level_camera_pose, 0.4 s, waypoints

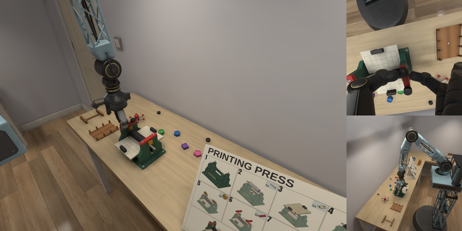R -265 496 669, 0 100 0, -53 0 85, 24, tips 0 -25 158, 30 122 159, 0 23 160, -30 123 159. Base. Camera 640, -2 56 83, 100 3 0
R434624417500600500447500585024t500500500i500500500m500500500r500500500 B500500500

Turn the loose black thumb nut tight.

R433624417500600500400500507023t500501500i500502498m500499500r500502498
